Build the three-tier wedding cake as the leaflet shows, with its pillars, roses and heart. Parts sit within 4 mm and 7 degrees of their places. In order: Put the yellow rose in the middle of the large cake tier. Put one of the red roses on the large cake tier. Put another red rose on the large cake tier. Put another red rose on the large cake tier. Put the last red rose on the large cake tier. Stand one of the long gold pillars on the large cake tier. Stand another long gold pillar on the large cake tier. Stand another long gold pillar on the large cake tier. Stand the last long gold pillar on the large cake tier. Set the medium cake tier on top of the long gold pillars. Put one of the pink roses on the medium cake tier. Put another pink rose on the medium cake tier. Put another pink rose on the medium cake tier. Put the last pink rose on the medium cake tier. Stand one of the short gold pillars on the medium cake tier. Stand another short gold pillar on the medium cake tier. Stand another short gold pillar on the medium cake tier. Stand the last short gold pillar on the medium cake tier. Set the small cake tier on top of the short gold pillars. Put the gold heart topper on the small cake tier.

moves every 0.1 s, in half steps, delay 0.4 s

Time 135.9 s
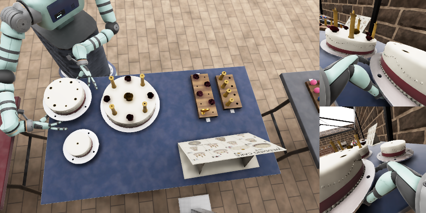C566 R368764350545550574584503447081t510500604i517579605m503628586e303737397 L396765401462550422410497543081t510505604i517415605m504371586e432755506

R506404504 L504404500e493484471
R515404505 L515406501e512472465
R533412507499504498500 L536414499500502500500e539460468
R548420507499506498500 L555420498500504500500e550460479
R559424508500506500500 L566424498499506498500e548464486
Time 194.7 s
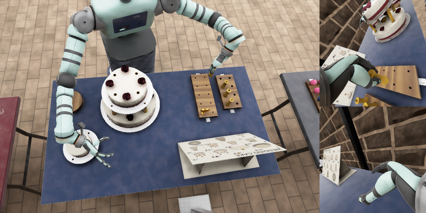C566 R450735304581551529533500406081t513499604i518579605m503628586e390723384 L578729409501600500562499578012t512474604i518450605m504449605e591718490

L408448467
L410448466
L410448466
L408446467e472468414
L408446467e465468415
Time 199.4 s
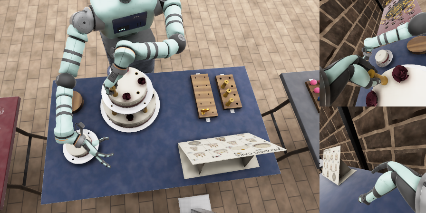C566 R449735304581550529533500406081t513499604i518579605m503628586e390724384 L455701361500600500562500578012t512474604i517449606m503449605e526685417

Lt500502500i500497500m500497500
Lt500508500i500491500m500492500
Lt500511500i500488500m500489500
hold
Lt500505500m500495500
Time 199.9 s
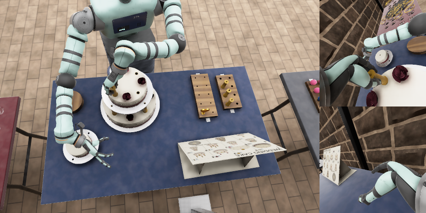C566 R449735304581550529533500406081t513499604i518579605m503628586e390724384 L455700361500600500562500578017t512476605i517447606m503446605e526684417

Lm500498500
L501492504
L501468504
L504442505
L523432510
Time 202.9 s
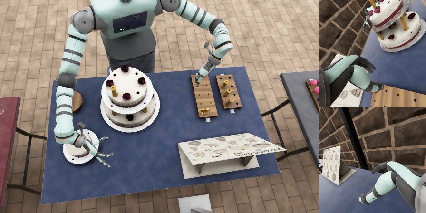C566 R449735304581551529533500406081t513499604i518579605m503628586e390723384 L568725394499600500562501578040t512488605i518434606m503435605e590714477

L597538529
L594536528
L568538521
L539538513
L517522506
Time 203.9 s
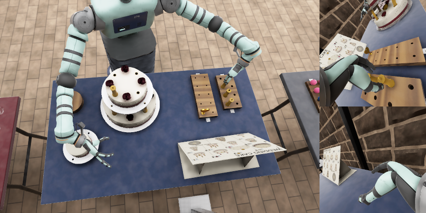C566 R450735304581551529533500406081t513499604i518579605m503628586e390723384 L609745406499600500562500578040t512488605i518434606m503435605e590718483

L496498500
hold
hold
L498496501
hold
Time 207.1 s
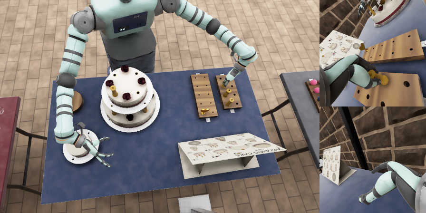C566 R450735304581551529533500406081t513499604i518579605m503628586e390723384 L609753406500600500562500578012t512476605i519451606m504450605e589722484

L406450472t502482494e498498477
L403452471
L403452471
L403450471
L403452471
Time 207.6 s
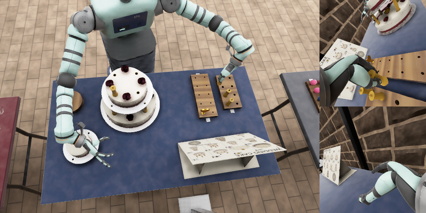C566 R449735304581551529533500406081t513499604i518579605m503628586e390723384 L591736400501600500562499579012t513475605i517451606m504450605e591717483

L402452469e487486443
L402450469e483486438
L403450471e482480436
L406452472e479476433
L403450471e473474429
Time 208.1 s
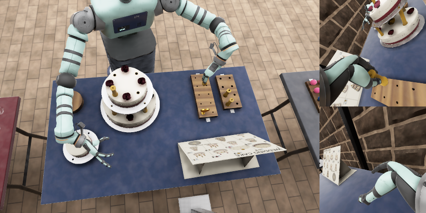C566 R449735304581551529533500406081t513499604i518579605m503628586e390723384 L564723391501600500562499578012t513475605i517451606m504450605e590712472

L403450471e468472429
L406452472e462468429
L406452472e457466431
L406450472e450464431
L406452474e446464433
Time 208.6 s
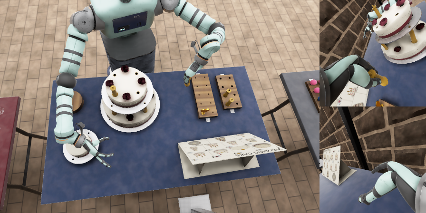C566 R449735304581551529533500406081t513499604i518579605m503628586e390723384 L538710382501600500562499578012t513475605i517451606m504450605e584704454

L406452474e439462435
L406452472
L406450472
L406454472t501483494i500515494
L406456472
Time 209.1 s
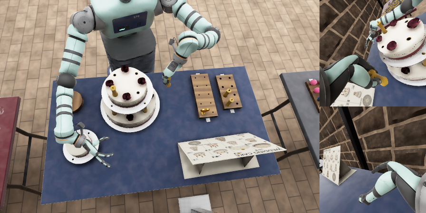C566 R449735304581551529533500406081t513499604i518579605m503628586e390724384 L511698374501600501562499578012t513475605i517451606m504450605e570692435

L421472477
L445496485
L469508492
L489504498
hold
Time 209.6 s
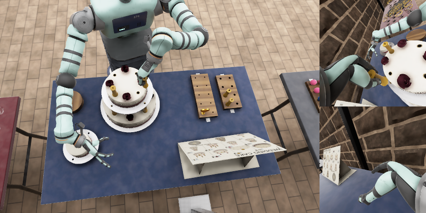C566 R449735304581550529533500406081t513499604i518579605m503628586e390723384 L486687365501600501562499578012t512476604i517451606m504450605e550680423

hold
hold
hold
L503498503
L506498504
hold
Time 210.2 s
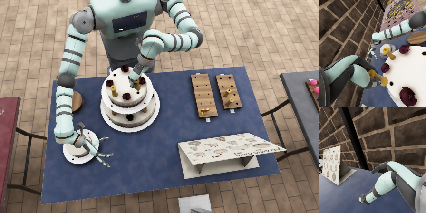C566 R449735304581550529533500406081t513499604i518579605m503628586e390723384 L481689364500600500562500578012t512476604i518451606m504450605e546680421

hold
hold
L500520504500500504500e499530496
L499540503500500506500
L501538502
L501528504501500502500
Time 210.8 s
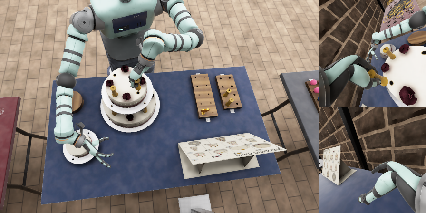C566 R449735304581550529533500406081t513499604i518579605m503628586e390723384 L482689364500600500562500578012t512476604i518451606m504450605e547681422

L500524504
L500522504
L501510504
hold
L501498504
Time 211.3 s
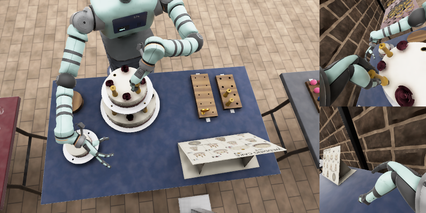C566 R449735304581551529533500406081t513499604i518579605m503628586e390723384 L482698364497600501562502579012t512476604i518451606m504450605e548690422

hold
Lt502487496i500510496m500503498
L501494502t501495499i500504499m500501500
Lt500501500i500499500m500499500
Lt500501500i499499500m500499500
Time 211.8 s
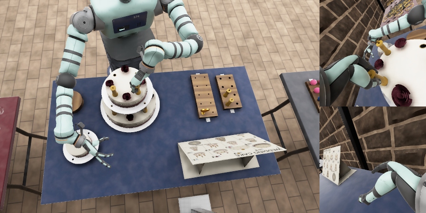C566 R449735304581550529533500406081t513499604i518579605m503628586e390723384 L481701364497600501562502578012t512476604i518451606m504450605e549691422

L501496504t500502500i499498500m500498500
Lt500502500i499498500m500497500
Lt500505500i500493499m500494500
Lt500509500i500487499m500489500
Lt501509500i500487499m500488500
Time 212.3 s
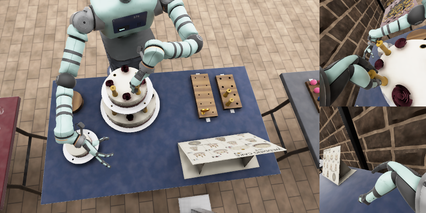C566 R449735304581550529533500406081t513499604i518579605m503628586e390723384 L481700364497600501562501578016t512478605i518449606m503449605e548691422

Lt501505500
hold
hold
L501492504
L501468504
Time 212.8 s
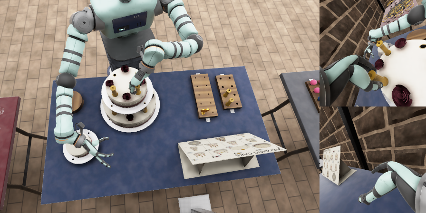C566 R449735304581550529533500406081t513499604i518579605m503628586e390723384 L481700364497600501562501578037t512487605i517436605m503437605e548691422

L506442504
L523432509
L548438514
L575472518
L596510521e563530531
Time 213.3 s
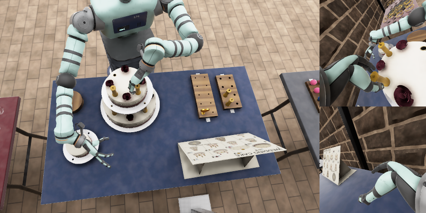C566 R449735304581550529533500406081t513499604i518579605m503628586e390723384 L482694364497600501562502578041t513487605i517434605m503434605e548686422

L601532524e566546537
L601542524501500497500e563548542
L598544522
L597544523
L597542523
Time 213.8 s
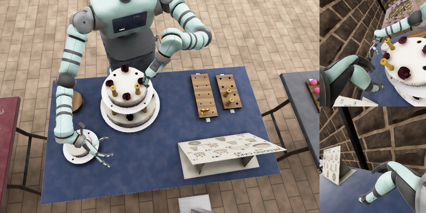C566 R449735304581551529533500406081t513499604i518579605m503628586e390723384 L502691368496600500562502578041t513487605i517434605m503434605e562687429

L598544522
L598544522e534542551
L597544523499500498500e530540551
L597542523e527534549
L597544523e522530545
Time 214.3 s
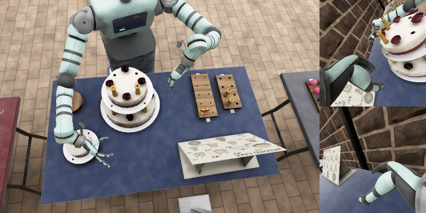C566 R449735304581550529533500406081t513499604i518579605m503628586e390723384 L530703374497600500562501578041t513487605i517434605m503434605e578698444

L596544521e516526543
L596544521501500497500e512524538
L596542521
L596542521
L596542521
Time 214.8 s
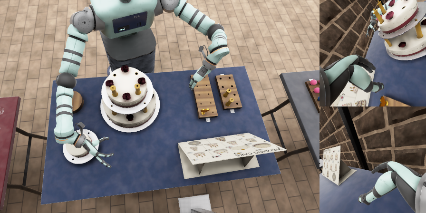C566 R449735304581551529533500406081t513499604i518579605m503628586e390723384 L557716379498600500562502578041t513487605i517434605m503434605e585708459

L596544521
L597544523
L594542522499500496500
L594542522
L591542521
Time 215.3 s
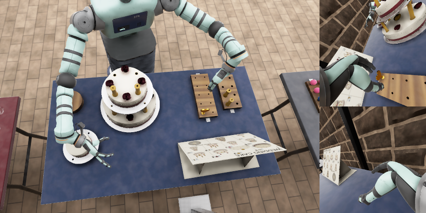C566 R449735304581551529533500406081t513499604i518579605m503628586e390723384 L584729385498600500562501578041t513487605i517434605m503434605e588712468

L568540515
L538538509
L514522503
L503504501
hold
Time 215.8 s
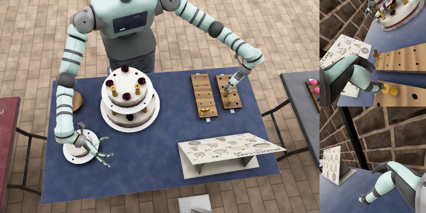C566 R450735304581551529533500406081t513499604i518579605m503628586e390723384 L609742390499600499562501578041t513487605i517434605m503434605e588713467

hold
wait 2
L496494501
L494494500
hold
hold
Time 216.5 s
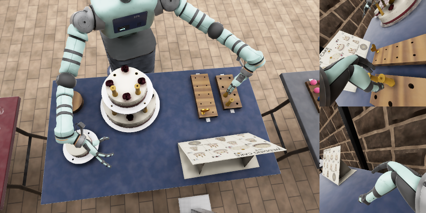C566 R450735304581551529533500406081t513499604i518579605m503628586e390723384 L611745391500600500562500578041t513487605i517434605m503434605e587713466

hold
L500522504t500494500i501505500m500505500
L500548506
L500550504t500494500i500505500m500505500
L499540503t500495500i500505500m500505500
L497522503t500495500i500505500m500505500
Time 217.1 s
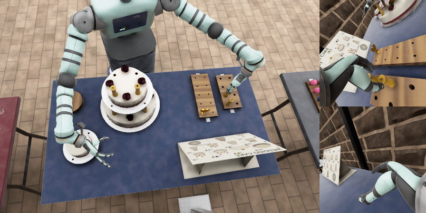C566 R450735304581551529533500406081t513499604i518579605m503628586e390723384 L611746390500600499562501578040t513487605i517434605m503434605e587714466

Lt500496500i500505500m500505500
Lt500495500i500505500m500505500
Lt500495500i500505500m500505500
Lt500495500i500505500m500505500
Li500505500m500505500
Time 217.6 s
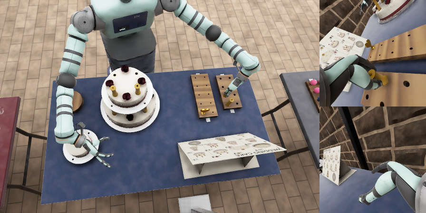C566 R450735304581551529533500406081t513499604i518579605m503628586e390723384 L611757391500600500562501578023t513479605i518443605m503443605e585718466

Lt500496498i500502499m500501499
Lt500489497i499505498m500502499
L499492503t501483494i499508497m500503498
L499472503t501483494i499510496m500505497
L493450503i500511496m501506497
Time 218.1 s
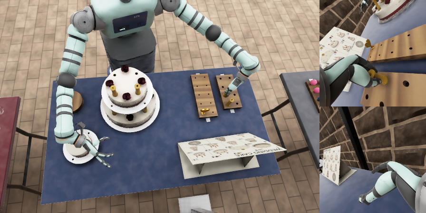C566 R449735304581551529533500406081t513499604i518579605m503628586e390723384 L611757391500600500562500578014t513475605i518448606m503449606e585718466

L468430501
L442420501
L419430501m500506498
L404442500e504506516
L399448500
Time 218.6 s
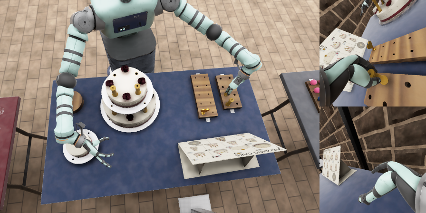C566 R450735304581551529533500406081t513499604i518579605m503628586e390723384 L610750391500600500562500578012t513473604i518448605m503448605e587716468

L399450500501500502500
L397450501
L397448501
L397448499
L397450499e493484466
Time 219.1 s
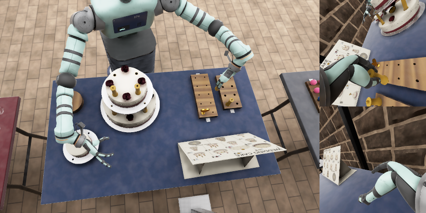C566 R450735304581551529533500406081t513499604i518579605m503628586e390723384 L586733390501600500562500578012t513473604i519448605m503448605e589715474

L397450499e491484459
L397448499e489476455
L397448501e485470450
L399448500e481468445
L399448500e476466438
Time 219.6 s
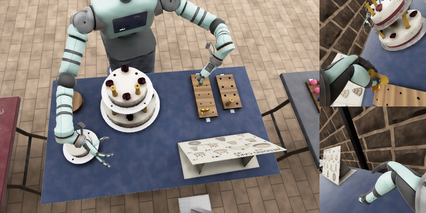C566 R449735304581551529533500406081t513499604i518579605m503628586e390723384 L558720390501600500562499578012t513473604i519448605m503448605e589709468

L399448500e471462436
L399448498e464458434
L399448500e458456435
L400450502e452454437
L400450502e447452439
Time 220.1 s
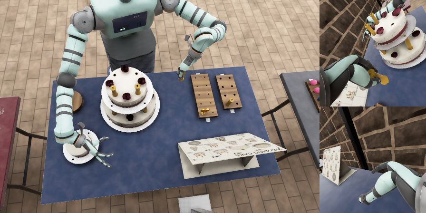C566 R449735304581551529533500406081t513499604i518579605m503628586e390724384 L530706389501600500562499578012t513473604i519448605m503448605e584699453

L399450500e439452440
L399452500e434452444
L397458501e429454450
L396466501e423460455
L394474502e418468459
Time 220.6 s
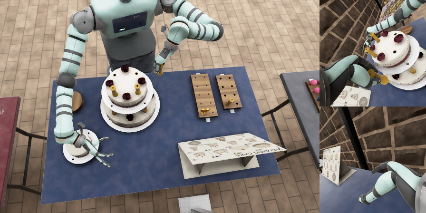C566 R449735304581551529533500406081t513499604i518579605m503628586e390723384 L502693388501600500562499578012t513473604i519448605m503448605e570684436

L392482503e413474463
L393492500e413484467
L399502498e415492473
L425518501
L456528502t502485495
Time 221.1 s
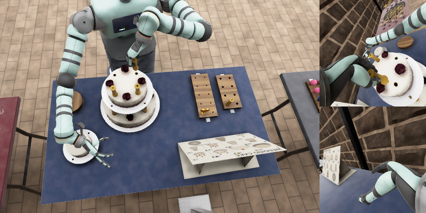C566 R449735304581550529533500406081t513499604i518579605m503628586e390723385 L472684388501600501562499578012t513473604i519448605m503448605e548671424

L484520502
hold
hold
hold
hold
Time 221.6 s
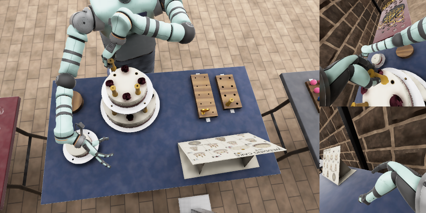C566 R449735304581550529533500406081t513499604i518579605m503628586e390724384 L452688387501600501562499578012t513473604i519448605m503448605e534672419

hold
hold
L504498505
hold
hold
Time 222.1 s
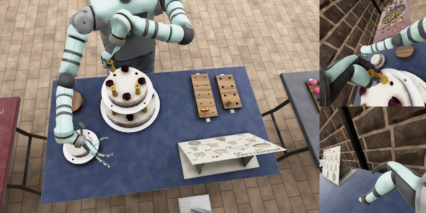C566 R449735304581550529533500406081t513499604i518579605m503628586e390724384 L452689387500600500562500578012t514473604i519448605m503448605e534672419

hold
L503518503
L503540503
L503538503
L501528504
L501524504
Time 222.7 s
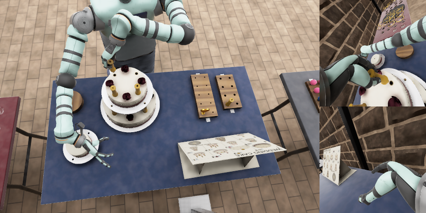C566 R449735304581550529533500406081t513499604i518579605m503628586e390724384 L452691387500600500562500578012t514473604i519448605m503448605e535673419

L501520504
L501510504
hold
hold
hold
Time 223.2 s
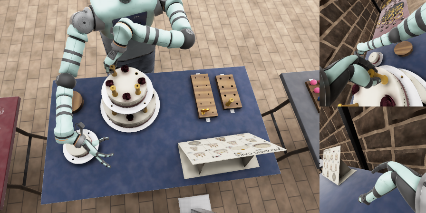C566 R449735304581550529533500406081t513499604i518579605m503628586e390724384 L452700387500600500562500578012t514473604i519448605m503448605e536679418

Lt501492498i499506498m500503499
L501494502t499500500i500501500m500501500
Lt500501500i500499500m500499500
Lt500501500i500498500m500498500
Lt500501500i500497500m500497500
Lt500502500i500497500m500497500
Lt500508500i500492500m500492500
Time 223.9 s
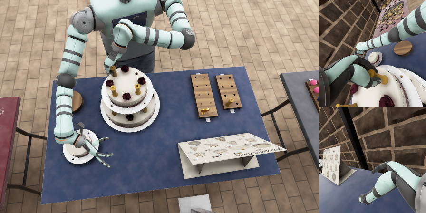C566 R449735304581550529533500406081t513499604i518579605m503628586e390724384 L452700387500600500562500578015t513475605i518447605m503448605e536680418

Lt500511500i500490500m500489500
hold
L501492504i499495500
L501468504
L506444504e493470503
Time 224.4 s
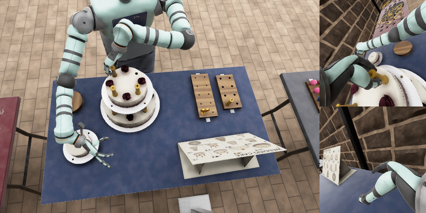C566 R449735304581550529533500406081t513499604i518579605m503628586e390724384 L452700387500600500562500578030t513482605i518439605m503439605e536679418

L530432501500496500500e512468508
L558436499500494500500
L584472496500492500500
L600510494500492500500
L605530494500490500500
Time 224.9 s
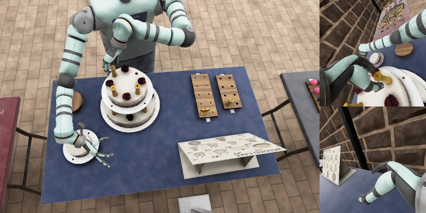C566 R449735304581550529533500406081t513499604i518579605m503628586e390723384 L455690387500600500561500579040t513486605i518434605m503434605e537673420

L606532496499490498500e577546533
L604530497499490498500
L603532495502490499500
L603534495502490499500
L603534495499490498500
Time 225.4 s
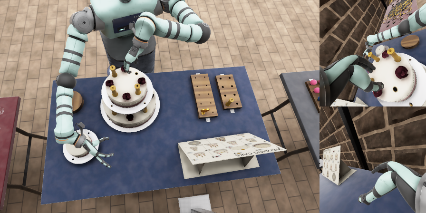C566 R449735304581551529533500406081t513499604i518579605m503628586e390723384 L481692385500600500554501584040t513487605i518434605m503434605e558679427

L603536495499490498500e552548551
L603536495502490499500e545548551
L603536495502490499500e540542553
L601536496499490498500
L601536496499490498500
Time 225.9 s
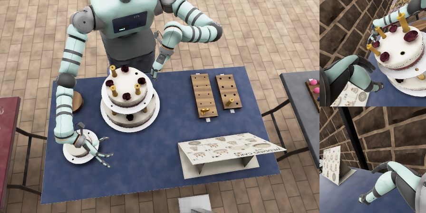C566 R449735304581550529533500406081t513499604i518579605m503628586e390723384 L510702383500600500546501589040t513487605i518434605m503434605e576690442

L600538494500490500500
L602538493500490500500
L603536495499490498500
L601536496499490498500e510528532
L600536494499490498500e506528526
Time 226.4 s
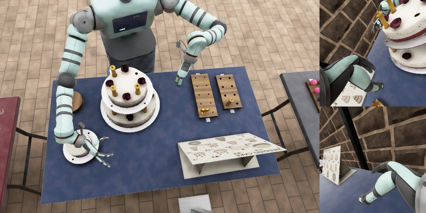C566 R449735304581551529533500406081t513499604i518579605m503628586e390723384 L539713381500600500538500593040t513487605i518434605m503434605e586700457

L600536494500490500500e503524520
L600536494500490500500
L600538494499490498500
L599536495499490498500
L599534495499490498500
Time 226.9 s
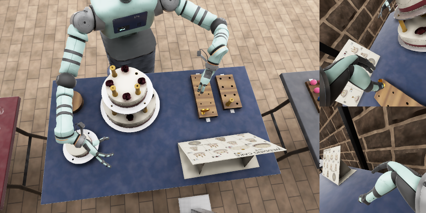C566 R449735304581551529533500406081t513499604i518579605m503628586e390724384 L567724379499600500529500596040t513487605i518434605m503434605e590707468

L600536494499490498500
L600536492499490498500
L593536492499490498500
L571536494
L542532497499496498500
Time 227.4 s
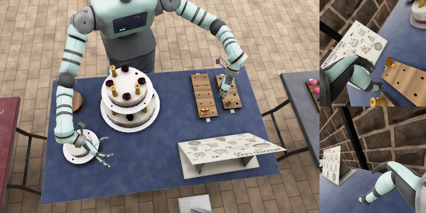C566 R449735304581551529533500406081t513499604i518579605m503628586e390724384 L596735377499600500520500598040t513487605i518434605m503434605e589710469

L517518500
L503502501
L498496501
hold
L496500501t499496500i500503500m500503500
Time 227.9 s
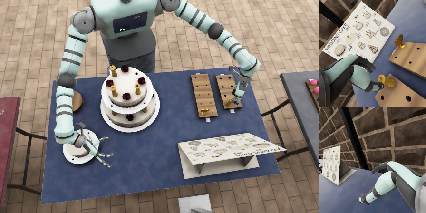C566 R450735304581551529533500406081t513499604i518579605m503628586e390724384 L613745376499600500515500599040t513487605i518434605m503434605e587712463

L496520500t499493500i500505500m500505500
L494542500i500505500m500505500
L494548502t500495500i500505500m500505500
L499540503t500495500i500505500m500505500
L499522503t500496500i500505500m500505500
Lt500495500i500505500m500505500
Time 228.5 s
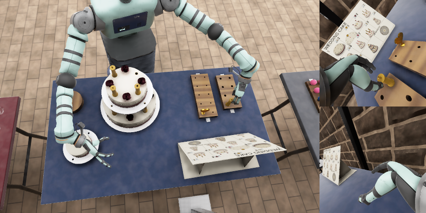C566 R449735304581551529533500406081t513499604i518579605m503628586e390724384 L613749375500600500515500599032t512482605i517438605m503438605e586714463

Lt500496500i500505500m500505500
Lt500495500i500505500m500505500
Lt500497500i500505500m500505500
Lt500498500i500501500m500501500
Lt501492498i500504499m500502499
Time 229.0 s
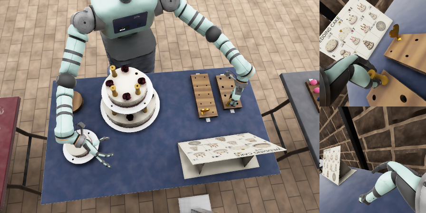C566 R450735304581551529533500406081t513499604i518579605m503628586e390724384 L612757375500600500515500599018t513476605i517445605m503445605e585717463

Lt501485495i500508497m501503498
Lt502481493i500511496m501505497
Lt502483494
L497496503i499512496m500507497
L494496502
